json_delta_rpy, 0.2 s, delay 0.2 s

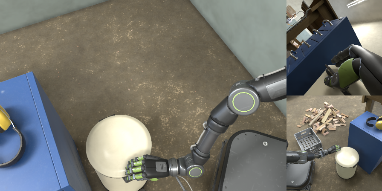R 525 198 360, 72 31 -62, 56 26 78, 39, tips 16 22 113, 25 77 114, 6 78 114, -11 79 111, -28 80 98. Camera 408 420 1341, 18 -48 -86, -94 -34 0

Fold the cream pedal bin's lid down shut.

{"arm": {"position": {"x": -19.2, "y": 0.9, "z": 20.0}, "rotation": {"roll": -1.3, "pitch": 2.7, "yaw": -0.1}, "grip": 0.99, "thumb": {"thumb_x": 0.0, "thumb_y": -9.3, "thumb_z": 0.1}, "index": {"index_x": 0.0, "index_y": 7.8, "index_z": -2.7}, "middle": {"middle_x": 0.0, "middle_y": 6.9, "middle_z": 0.2}, "ring": {"ring_x": 0.0, "ring_y": 6.8, "ring_z": -1.2}, "little": {"little_x": -0.6, "little_y": 5.4, "little_z": -2.9}}}
